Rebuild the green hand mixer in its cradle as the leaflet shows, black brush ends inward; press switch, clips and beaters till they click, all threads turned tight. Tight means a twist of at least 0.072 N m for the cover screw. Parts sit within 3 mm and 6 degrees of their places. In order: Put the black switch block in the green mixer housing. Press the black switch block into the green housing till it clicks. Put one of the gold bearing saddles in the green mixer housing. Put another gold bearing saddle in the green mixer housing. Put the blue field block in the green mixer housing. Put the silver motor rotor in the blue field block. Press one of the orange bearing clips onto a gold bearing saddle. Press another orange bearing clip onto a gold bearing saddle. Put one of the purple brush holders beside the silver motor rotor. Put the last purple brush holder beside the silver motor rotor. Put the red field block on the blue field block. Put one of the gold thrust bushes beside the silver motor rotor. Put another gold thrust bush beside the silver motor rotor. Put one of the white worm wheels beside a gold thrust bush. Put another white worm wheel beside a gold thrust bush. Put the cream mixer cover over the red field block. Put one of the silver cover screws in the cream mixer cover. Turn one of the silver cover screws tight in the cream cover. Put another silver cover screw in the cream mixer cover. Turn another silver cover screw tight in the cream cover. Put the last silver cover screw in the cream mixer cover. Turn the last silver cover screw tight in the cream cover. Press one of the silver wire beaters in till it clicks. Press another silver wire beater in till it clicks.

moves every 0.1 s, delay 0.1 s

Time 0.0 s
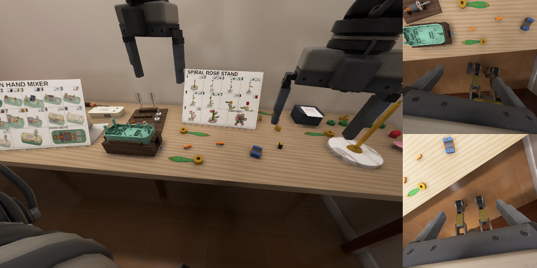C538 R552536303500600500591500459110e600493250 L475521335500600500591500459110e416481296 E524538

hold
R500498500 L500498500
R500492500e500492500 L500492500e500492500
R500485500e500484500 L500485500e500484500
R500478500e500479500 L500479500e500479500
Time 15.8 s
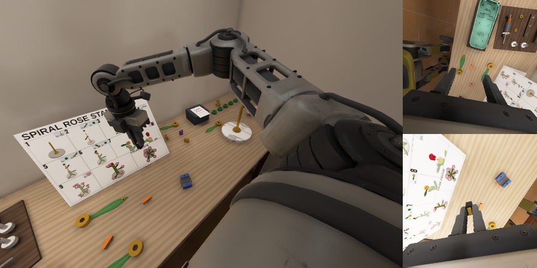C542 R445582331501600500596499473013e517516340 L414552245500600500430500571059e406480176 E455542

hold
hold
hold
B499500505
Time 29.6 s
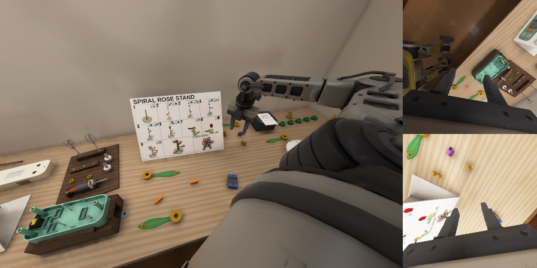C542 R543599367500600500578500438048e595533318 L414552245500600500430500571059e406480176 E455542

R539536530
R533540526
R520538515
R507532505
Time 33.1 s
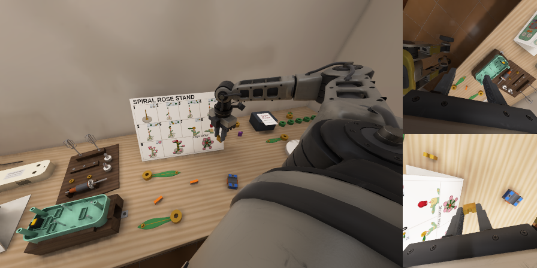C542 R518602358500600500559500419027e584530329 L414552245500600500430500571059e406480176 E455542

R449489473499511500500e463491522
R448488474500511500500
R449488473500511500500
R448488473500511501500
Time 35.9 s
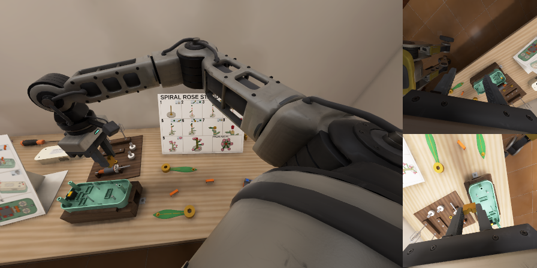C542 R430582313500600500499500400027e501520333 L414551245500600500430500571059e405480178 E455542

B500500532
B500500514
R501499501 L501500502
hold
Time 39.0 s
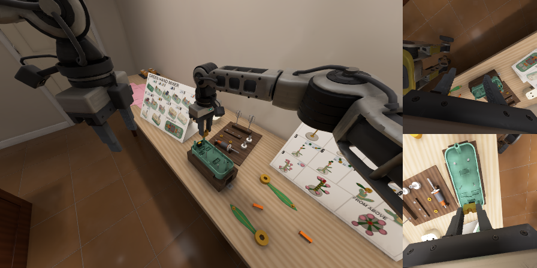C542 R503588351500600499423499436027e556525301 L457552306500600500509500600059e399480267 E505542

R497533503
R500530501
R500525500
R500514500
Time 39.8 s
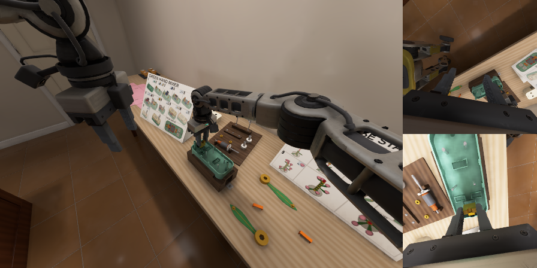C542 R502604353500600500423500436027e549535301 L457551306500600500509500600059e398480267 E505542

R500511500
R500509500
R500508500
R500507500
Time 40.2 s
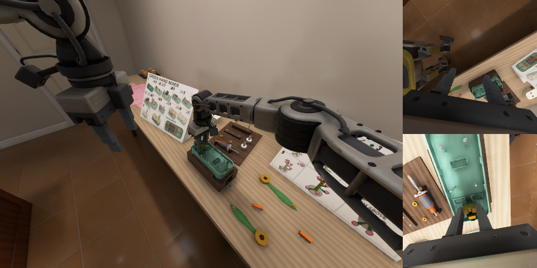C542 R502608353500600500423500436027e549538301 L457551306500600500509500600059e399480267 E505542

R500504500
hold
hold
R500500500
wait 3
R500500500500500500510
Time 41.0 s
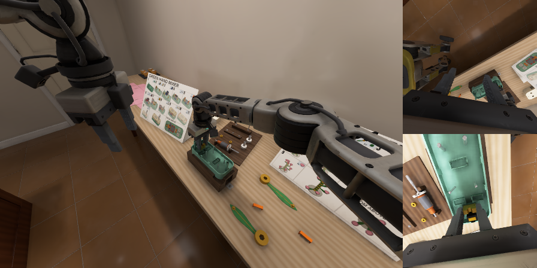C542 R502609353500600500423500436027e548538300 L457552306500600500509500600059e398480267 E505542

R500500500500500500507
hold
hold
R500496500
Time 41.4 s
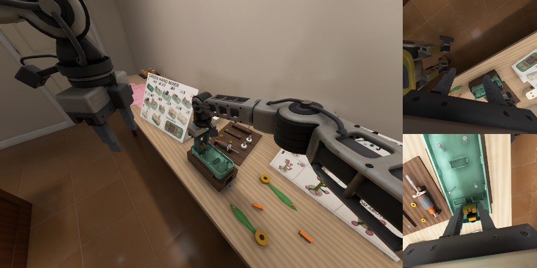C542 R502610353500600500423500436034e548538300 L457551306500600500509500600059e398480267 E505542

R500484500
R500472500
R500464500
R505463495500503500500
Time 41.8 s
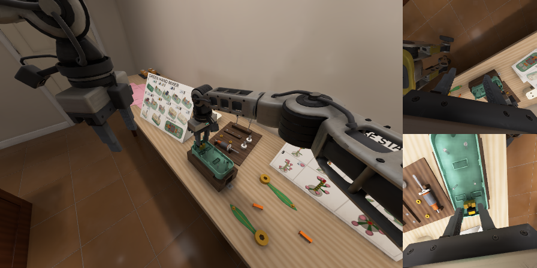C542 R502601353500600500423500436034e550535301 L457551306500600500509500600059e398480267 E505542

R518469484500510500500
R532481473499518500514
R541494465498523501500
R545503461497525501500
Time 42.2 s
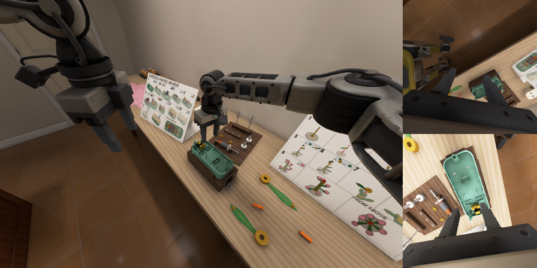C542 R511590345500600500413500451048e564526301 L457551306500600500509500600059e398480267 E505542

R547507459497526500500
R547507459497527500500
R547507459497527500500
R547507459497526500500
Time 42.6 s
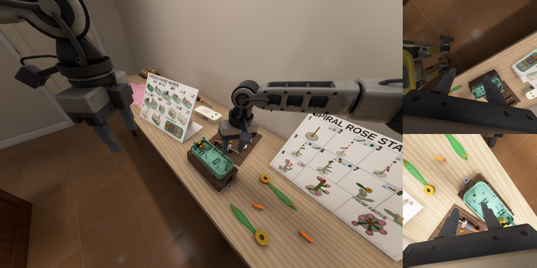C542 R531592328498600497401498488048e589524293 L457552306500600500509500600059e398480267 E505542

R547507459497526500500e547498464
R547507459498526500500
R547507459498526500500
R547507459497527500500
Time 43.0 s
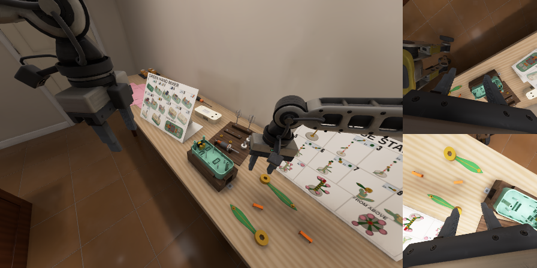C542 R551595310496600496403497526048e610523278 L457551306500600500509500600059e398480267 E505542

R547506460497527500500
R546506460497526500500
R546506460498525500500
R546507460498526500500
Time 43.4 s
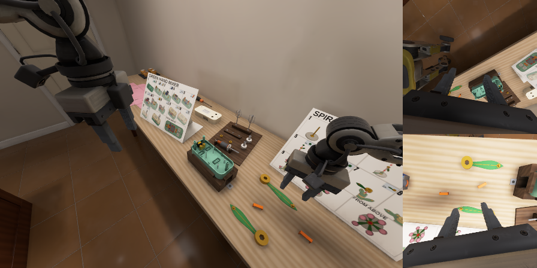C542 R571597293493600494421498561048e626527253 L457551306500600500509500600059e398480267 E505542

R546507460498526501500
R546506460498526501500
R546505461498526501500
R546506461499526501500e483510428
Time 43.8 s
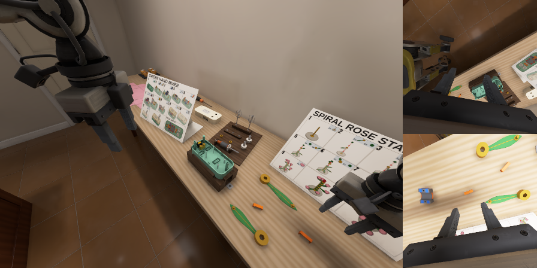C542 R591600276490599496451499587048e630531220 L457551306500600500509500600059e398480267 E505542

R546506460499525501500e477510433
R546506461499525501500e474507442
R547506461499526501500e472505450
R547506462499527501500e473504459
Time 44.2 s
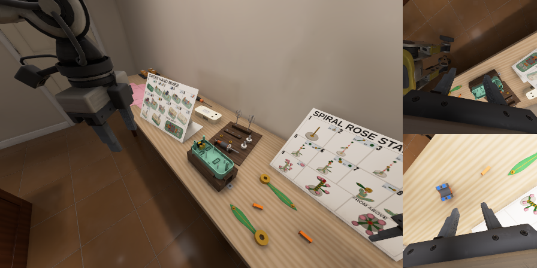C542 R610602259486599499487499599048e621535191 L457551306500600500509500600059e398480267 E505542

R548506465500527501500e478503472
R551506472500528502500e487503485
R556507485500530502500e498505498
R558507501500532501500e510506513
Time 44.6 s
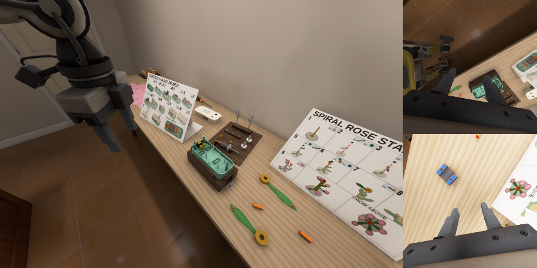C542 R632605245484599505529499596048e612537178 L457552306500600500509500600059e399480267 E505542

R555507519500531501500e521504528
R552506532501528501500e526502538
R550506539501527501500e527502546
R546509541501525501500
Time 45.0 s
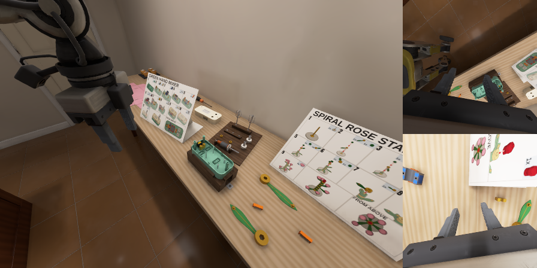C542 R655608253485598513567500574048e619539188 L457551306500600500509500600059e398480267 E505542

R541516539501522500500
R532522530500517499500
R517527517500509499500e511488537
R505525506e506490524
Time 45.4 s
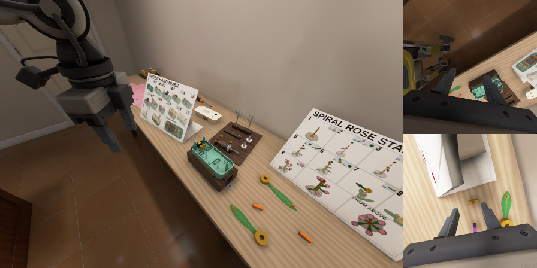C542 R671616266489598518586501551048e628537209 L457552306500600500509500600059e398480267 E505542

R500515501e502495511
R500504501
hold
hold
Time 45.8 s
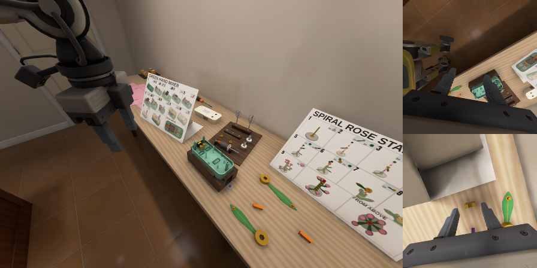C542 R672621267489598518586500551048e629534215 L457552306500600500509500600059e398480267 E505542

R499510501500499500500
R499520501500498500500
R500522501
R500517500
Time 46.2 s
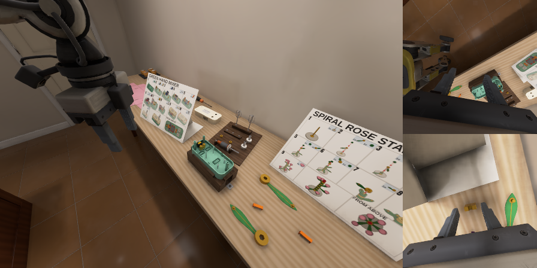C542 R671627267489598517585500552048e630533219 L457552306500600500509500600059e398480267 E505542

R500510500
hold
hold
hold
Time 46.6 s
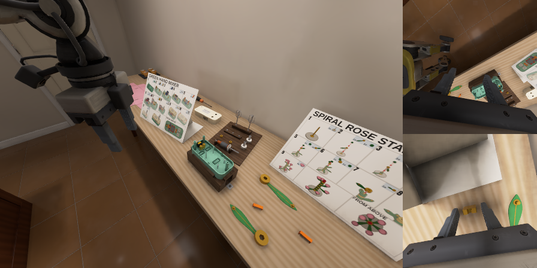C542 R671630267489598518585500552048e630533224 L457552306500600500509500600059e398480267 E505542

R500500500500500500460
R500500500500500500460
R500500500500500500466
hold
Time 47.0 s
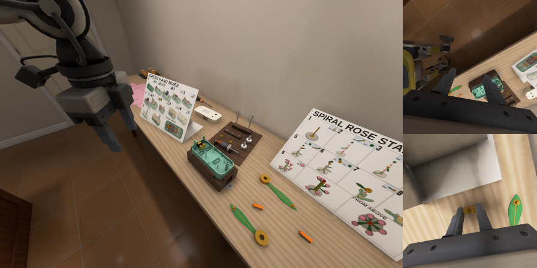C542 R671630267489598518585500552027e630533224 L457552306500600500509500600059e398480267 E505542

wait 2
R499487500
R498472500e499500470
R497458498500498500500e496499464
R492454492500495500500e494498463
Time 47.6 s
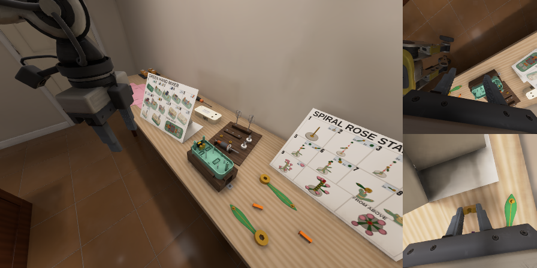C542 R671622268489598518585500553027e630533218 L457552306500600500509500600059e398480267 E505542

R477464479500486500500
R461479467500477500500
R452489460500472501500
R449492461500470501500e477497454
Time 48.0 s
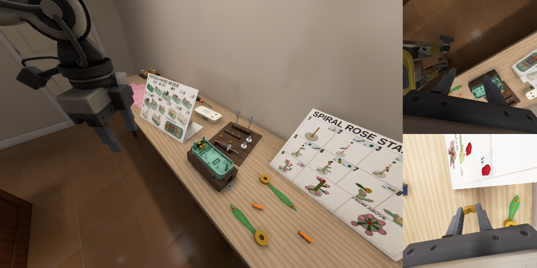C542 R659609257486598514570499571027e625533199 L457552306500600500509500600059e398480267 E505542

R446492466500468501500e477496461
R443491475500466501500e479495469
R440491492500464501500e488493483
R440491508499464501500e499495497
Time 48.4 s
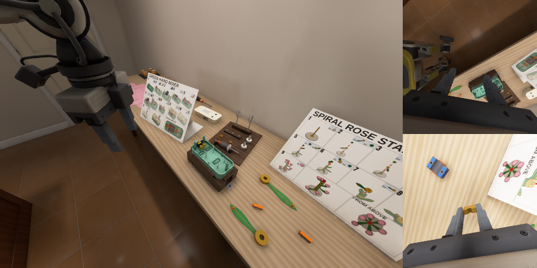C542 R636605245482598506529499596027e615530181 L457551306500600500509500600059e399480267 E505542

R444492523499466502500
R448492533500469502500
R450493537500471501500
R451492537500471501500e525504546
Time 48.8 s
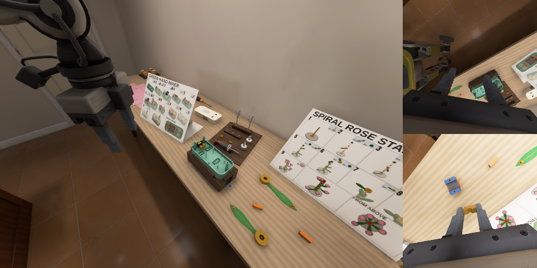C542 R613601255480598496481500598027e618529186 L457552306500600500509500600059e398480267 E505542

R452492538500471501500e523507554
R452492538500471501500
R453492538500472500500
R453492538500472500500
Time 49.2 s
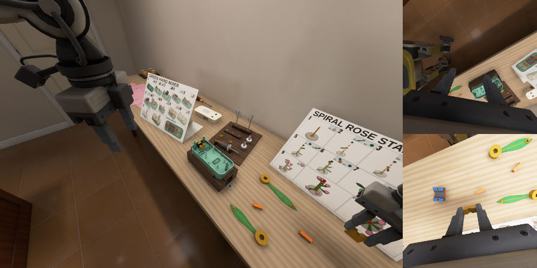C542 R592598271484598487441501581027e628530209 L457551306500600500509500600059e398480267 E505542

R453492538500472501500
R453492538500471501500
R454491538501471500500e482497576
R453491538501471501500e474495572
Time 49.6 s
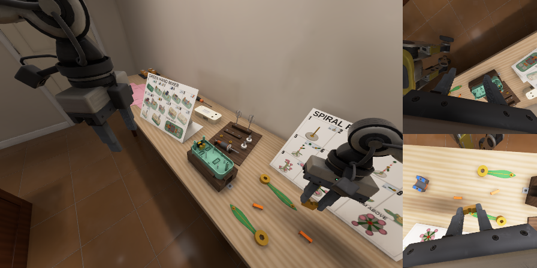C542 R572594288490598481413501549027e629531243 L457551306500600500509500600059e398480267 E505542

R453492539501472501500e466495567
R453492539500472500500e461497562
R453491539500471500500e455494556
R453492539500471500500e450491550
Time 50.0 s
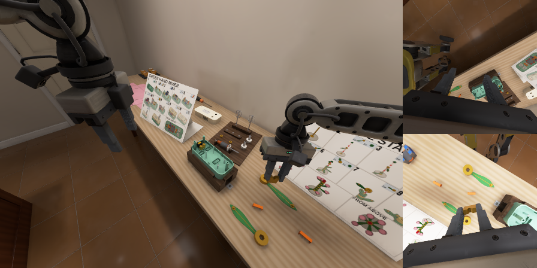C542 R552591305499598479400500508027e615529273 L457552306500600500509500600059e398480267 E505542

R454492539501472500500e447492543
R454491539501472501500e445493536
R454492539501471501500e443496530
R455494539501472500500
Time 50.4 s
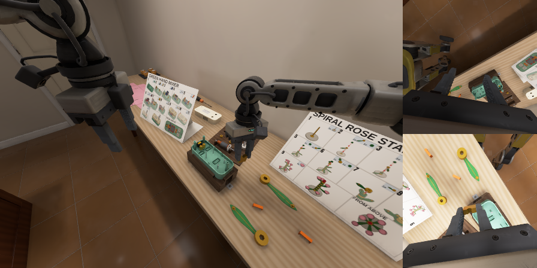C542 R532587322507598480406500466027e592525292 L457551306500600500509500600059e399479267 E505542

R460505534501475500500
R468518527501480500500
R483529516501489500500
R495534506
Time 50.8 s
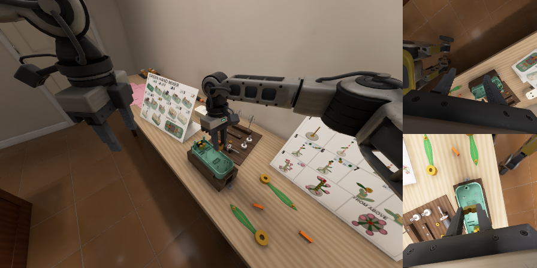C542 R517590335514598484423500437027e568527300 L457551306500600500509500600059e399480267 E505542

R501534501
R502529500
R501517500
R500506500500500500500
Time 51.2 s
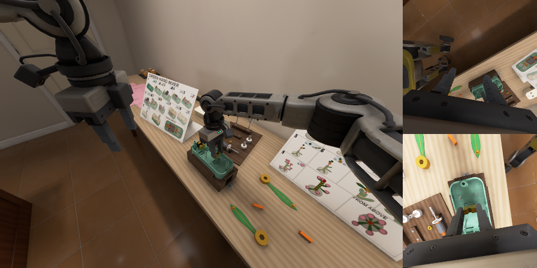C542 R516603335514598484423500436027e565534301 L457551306500600500509500600059e398480267 E505542

hold
hold
R501504499
R501508499
R500510500
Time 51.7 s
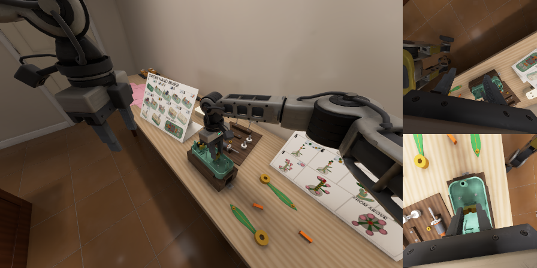C542 R516605335514598484423500436027e565535301 L457551306500600500509500600059e398480267 E505542

R500509500
R500508500
R500507500
R500504500
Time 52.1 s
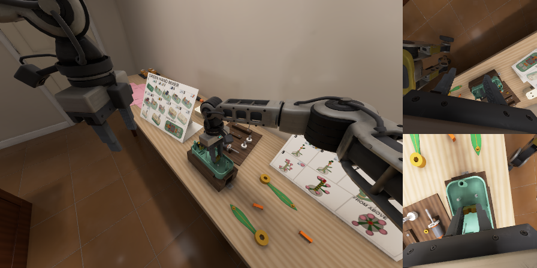C542 R517609335513598484423500436027e564537300 L457551306500600500509500600059e398480267 E505542

hold
hold
R500502500500500501510
R500502500500500501507
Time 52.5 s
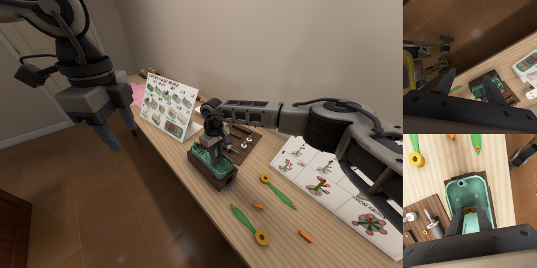C542 R517609335513598484423500436032e564538300 L457551306500600500509500600059e398480267 E505542

R500500500
hold
R500492500
R500480500
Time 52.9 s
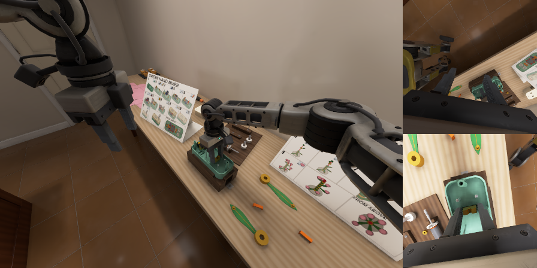C542 R517610335513598484423500436034e564538300 L457551306500600500509500600059e398480267 E505542

R500469500
R500464500
R507466495501498501500
R519472487504495503500
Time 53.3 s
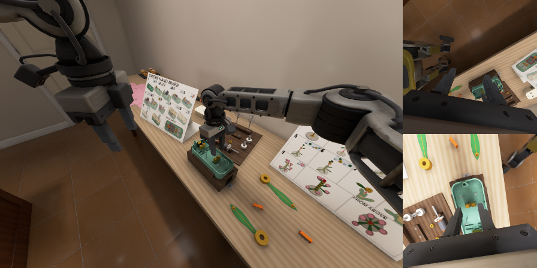C542 R517596335512598485423500436034e566532301 L457551306500600500509500600059e399480267 E505542

R532485478506492506540
R540499472507490508540
R539507472507490508540
R531508476505492506500
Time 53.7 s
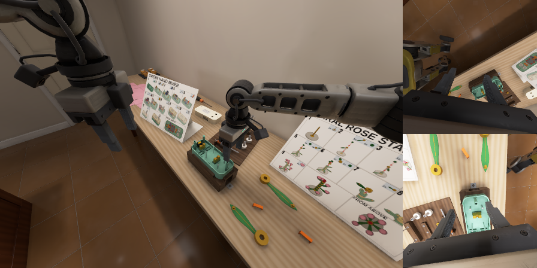C542 R531592325505600496432500427076e587527294 L457551306500600500509500600059e398480267 E505542

R519506484503495504500
hold
R501501499500499500500
hold
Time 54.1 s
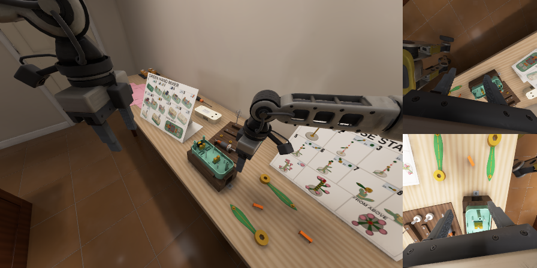C542 R538594320500600500437500423076e601529286 L457551306500600500509500600059e398480267 E505542

R500500500
B500500497
B500500490
B500500479
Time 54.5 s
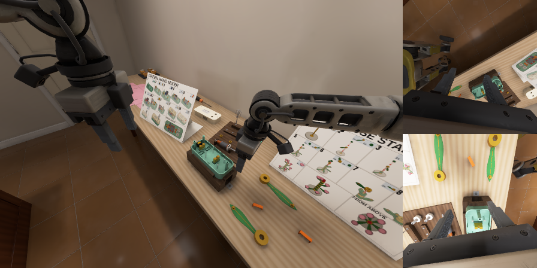C542 R538594320500600500437500422076e601529287 L457551306500600500509500600059e398480266 E505542

R501500500 B500500467
L501500500 B500500456
B500500446
R501500500 L501500500 B500500438
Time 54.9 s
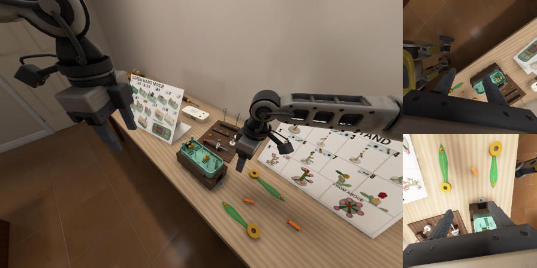C542 R538594320500600500437500422076e600529288 L457551306500600500509500600059e398480265 E505542

B500500432
R501500500500501500500 B500500427
B500500423
B500500422
